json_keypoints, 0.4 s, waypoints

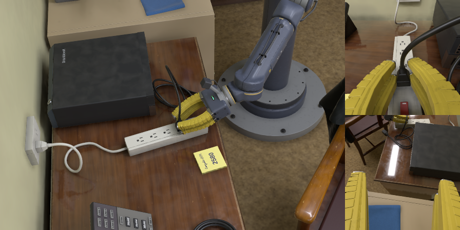R 533 -251 278, 40 63 -67, 80 -59 -8, 110. L 842 176 57, 82 -46 -34, -48 -88 4, 20. Camera 1530 856 1225, -46 -46 -76, -66 75 -6
{"right": {"points": [485.1, -326.6, 358.5, 480.8, -212.7, 283.4, 585.3, -289.5, 273.5]}, "left": {"points": [743.6, 231.9, 97.5, 832.5, 159.0, 57.6, 851.5, 194.0, 56.0]}}

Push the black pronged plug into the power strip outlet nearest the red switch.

{"right": {"points": [485.2, -326.5, 358.5, 480.8, -212.6, 283.4, 585.4, -289.4, 273.5]}, "left": {"points": [743.8, 231.7, 97.5, 826.4, 147.3, 58.1, 858.0, 205.4, 55.4]}}
